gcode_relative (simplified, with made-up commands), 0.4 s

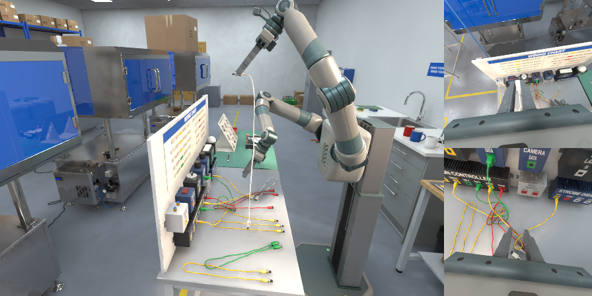R 563 65 992, 47 0 -88, 0 -100 0, 30. L 594 343 1573, 62 0 -79, 0 -100 0, 15. Base. Camera 543 1326 1623, 11 -93 -35, -99 -12 0

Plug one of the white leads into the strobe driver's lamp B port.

T1 G91 G1 X0.2 Y-1.7 Z0.0
T2 G91 G1 X0.4 Y-2.7 Z0.5 A0.0 B0.0 C0.0 S0.0
M100 (base) 0.1 -58.0 0.0
